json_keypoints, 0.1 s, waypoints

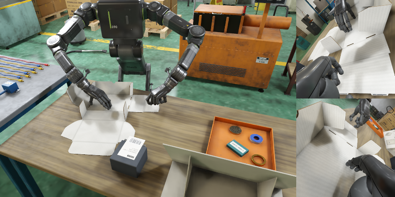R 520 -54 14, 3 4 -100, 13 99 4, 96, tips 15 -14 122, 21 106 124, 4 106 125, -12 106 122, -28 104 102. L 501 268 16, 5 -10 -99, -45 89 -11, 32, tips 16 -15 108, 16 -79 109, 6 -44 74, -10 -40 66, -22 -39 60. Base. Camera 1490 363 778, -80 -11 -59, -11 99 -4
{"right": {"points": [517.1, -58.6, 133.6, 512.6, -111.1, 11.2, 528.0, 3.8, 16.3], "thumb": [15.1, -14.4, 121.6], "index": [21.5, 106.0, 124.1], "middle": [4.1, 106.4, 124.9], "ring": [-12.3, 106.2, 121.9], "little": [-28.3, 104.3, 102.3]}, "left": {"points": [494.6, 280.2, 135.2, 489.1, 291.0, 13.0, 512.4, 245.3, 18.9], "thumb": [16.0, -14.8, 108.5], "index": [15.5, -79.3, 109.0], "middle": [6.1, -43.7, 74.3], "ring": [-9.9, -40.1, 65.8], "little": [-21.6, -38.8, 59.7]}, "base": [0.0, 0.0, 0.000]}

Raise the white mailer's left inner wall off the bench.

{"right": {"points": [514.8, -59.0, 113.8, 508.2, -112.7, -6.7, 522.0, -3.0, -5.7], "thumb": [12.6, -8.0, 122.8], "index": [21.5, 105.9, 124.5], "middle": [5.0, 90.4, 128.3], "ring": [-12.3, 106.4, 121.9], "little": [-27.9, 103.9, 102.6]}, "left": {"points": [494.8, 279.3, 113.7, 489.5, 289.6, -8.6, 512.5, 243.7, -2.5], "thumb": [15.5, -14.3, 108.8], "index": [15.2, -79.4, 109.0], "middle": [6.1, -43.7, 74.4], "ring": [-10.0, -40.3, 66.3], "little": [-20.9, -38.9, 59.0]}, "base": [0.0, 0.0, -0.001]}
